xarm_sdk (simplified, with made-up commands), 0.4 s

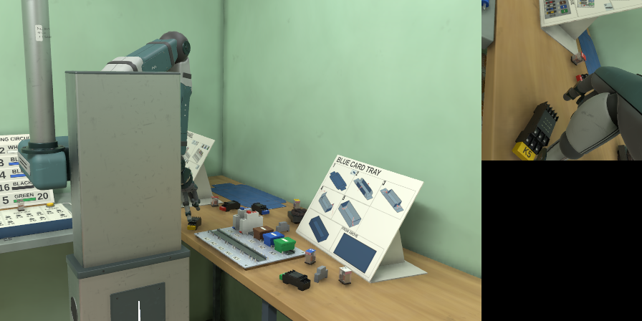R 298 -366 54, -10 -21 -97, 74 -67 7, 66, tips 15 -8 124, 15 102 125, 6 43 74. Base. Camera -1182 362 556, 83 -52 -19, -52 -85 2
arm.set_servo_cartesian([297.7, -366.1, 54.0, 176.1, 13.1, 47.2])
arm.set_gripper_position(580)
arm.move_thumb(14.7, -7.9, 124.3)
arm.move_index(15.0, 102.0, 124.9)
arm.move_middle(6.3, 43.4, 74.4)
base.move(0.0, 0.0, 0.0)

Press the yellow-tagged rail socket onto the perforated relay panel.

arm.set_servo_cartesian([296.9, -368.6, 21.7, 175.8, 12.9, 46.7])
arm.set_gripper_position(581)
arm.move_thumb(14.3, -7.7, 124.3)
arm.move_index(15.1, 101.1, 125.2)
arm.move_middle(6.4, 43.4, 74.0)
